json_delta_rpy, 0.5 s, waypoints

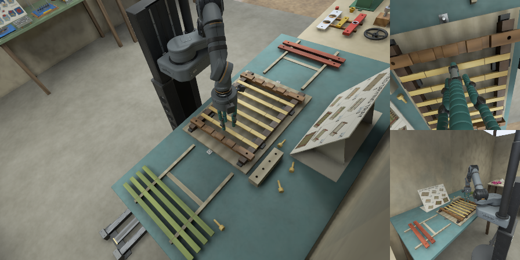R 446 -128 58, 1 0 -100, -85 -52 0, 39. Base. Camera 898 -584 869, -53 33 -78, 70 69 -18

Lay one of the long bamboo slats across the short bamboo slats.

{"arm": {"position": {"x": -0.2, "y": 0.2, "z": 0.0}, "rotation": {"roll": 0.0, "pitch": -0.1, "yaw": 0.0}}, "base": {"forward": -0.1, "left": -44.4, "turn_left": 0.0}}
